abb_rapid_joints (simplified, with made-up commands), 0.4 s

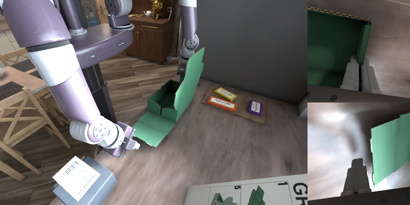R joints 23 47 39 79 60 34 -80, 438 -229 41, 12 47 -87, -5 88 47, 0. L joints 2 52 15 99 21 16 -23, 444 181 63, -1 -10 -99, 0 99 -10, 9. Torso joints 953. Base. Camera 653 -429 497, -41 63 -66, 85 53 -2
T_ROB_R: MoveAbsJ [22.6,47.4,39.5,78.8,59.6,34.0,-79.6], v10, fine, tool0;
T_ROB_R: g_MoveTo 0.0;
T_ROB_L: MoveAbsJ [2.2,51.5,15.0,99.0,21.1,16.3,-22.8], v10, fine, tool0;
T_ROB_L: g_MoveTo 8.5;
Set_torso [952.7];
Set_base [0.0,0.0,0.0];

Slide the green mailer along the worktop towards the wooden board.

T_ROB_R: MoveAbsJ [19.3,48.9,42.0,76.5,64.8,33.3,-81.8], v80, fine, tool0;
T_ROB_R: g_MoveTo 0.3;
T_ROB_L: MoveAbsJ [0.6,52.6,13.5,99.6,13.7,15.7,-14.0], v20, fine, tool0;
T_ROB_L: g_MoveTo 0.0;
Set_base [0.1,0.0,0.0];
